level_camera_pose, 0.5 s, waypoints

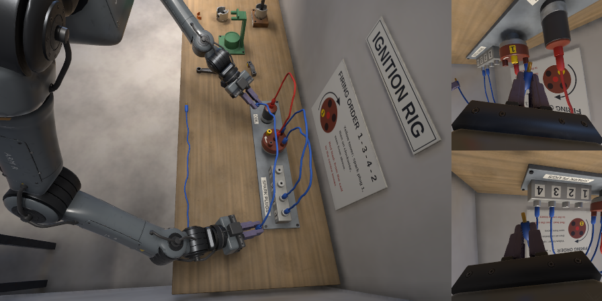R 140 776 108, 89 39 23, -31 17 93, 14. L 158 755 561, 71 49 -51, 68 -28 68, 14. Base. Camera 925, 5 90 43, 100 -6 0
R535694277589539523469517593014 L540689390571549449568472568014 B500500500

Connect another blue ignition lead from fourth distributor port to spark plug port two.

R549696308594522528472500596000 L546688369575521438563500577000
